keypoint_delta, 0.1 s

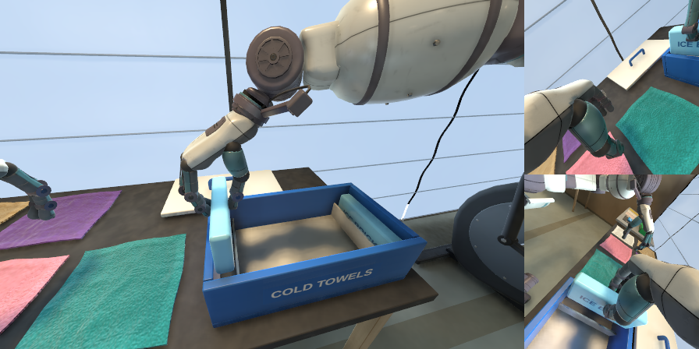R -82 210 269, 1 100 0, -97 1 -22, 26, tips 21 35 153, 30 81 154, 6 81 154. L -418 216 209, 0 100 0, -8 0 -100, 70, tips 21 -13 154, 30 -103 155, 6 -103 154. Base. Head -11 29. Camera 408, 0 48 88, 100 0 0

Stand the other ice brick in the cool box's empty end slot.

R500505499486500497514500503t503530490i499479493m500489496 L500500500500500495500500504t500500500i500501500m500500500 E500500
